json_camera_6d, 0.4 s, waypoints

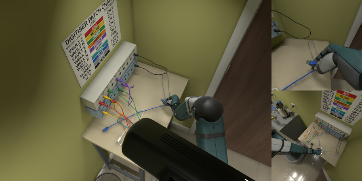R 189 72 1252, -51 17 84, 59 -65 49, 1, tips 16 36 124, 16 58 125, 7 45 63. Base. Camera 2004, -4 -57 -82
{"arm": {"position": [0.189, 0.072, 1.252], "rotation": [-0.627, -0.744, -0.230, 0.586, -0.645, 0.490], "gripper": 0.001, "thumb": [0.016, 0.036, 0.124], "index": [0.016, 0.058, 0.125], "middle": [0.007, 0.045, 0.063]}, "base": [0.000, 0.000, 0.000]}

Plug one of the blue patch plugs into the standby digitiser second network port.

{"arm": {"position": [0.230, -0.007, 1.274], "rotation": [-0.585, -0.770, -0.255, 0.646, -0.632, 0.428], "gripper": 0.000, "thumb": [0.019, 0.064, 0.111], "index": [0.021, 0.029, 0.110], "middle": [0.007, 0.045, 0.062]}, "base": [0.000, 0.000, 0.000]}
